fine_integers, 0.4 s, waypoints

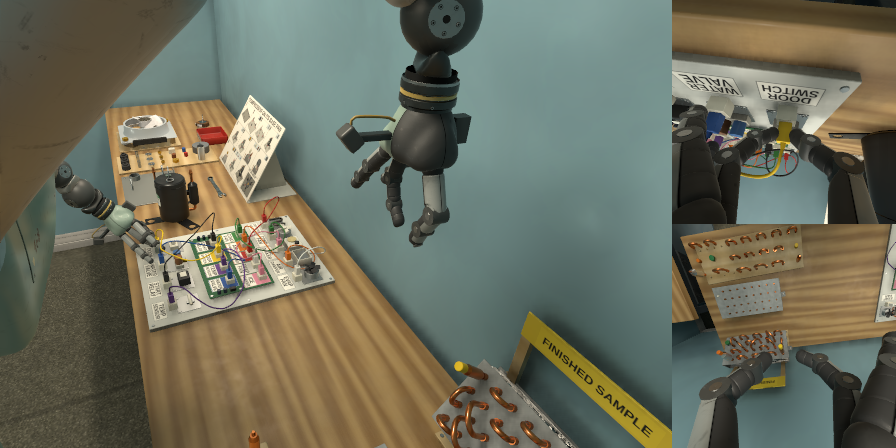R 538 -145 523, 0 0 -100, 0 100 0, 27, tips 0 -23 145, 23 103 129, 0 21 147, -23 103 129. L 220 655 52, 67 -5 -74, -2 100 -9, 10, tips 0 15 142, 23 -89 140, 0 -13 145, -23 -84 142. Base. Camera 268 -537 807, 34 78 -53, 92 -38 5
53834,-14467,52303,-13,-31387,51,2652,0,-2281,14466,2303,10267,12903,0,2141,14663,-2303,10267,12903,21991,65465,5239,-623,24061,-978,980,0,1473,14206,2303,-8853,13997,0,-1277,14502,-2303,-8419,14217,0,0,0

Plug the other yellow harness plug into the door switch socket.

53862,-14403,52264,-12,-31380,48,2673,0,-2288,14447,2303,10224,12910,0,2131,14668,-2303,10224,12910,22003,65642,5264,-703,24034,-973,4054,0,2655,14247,2303,-10318,12823,0,-2965,14388,-2303,-10294,12858,1,6,-3
